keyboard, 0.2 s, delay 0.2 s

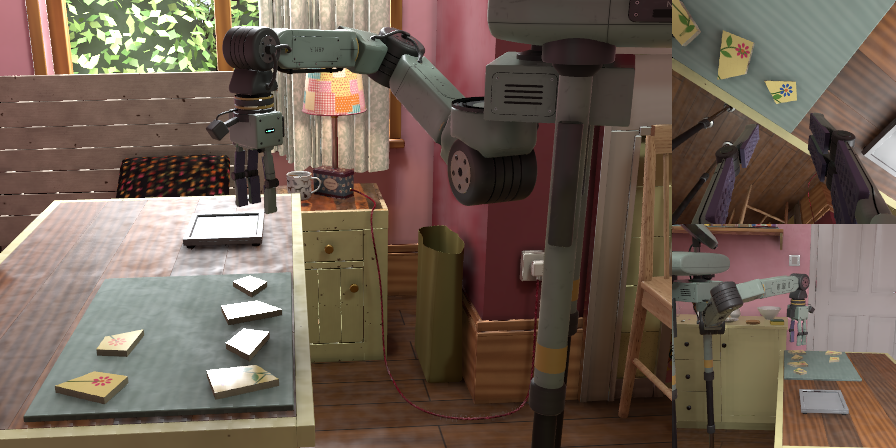R -133 356 1270, 0 100 0, -62 0 79, 55. Base. Camera 1279, 0 30 95, 100 1 0

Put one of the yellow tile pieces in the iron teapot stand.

> a4 f19 s4 e15
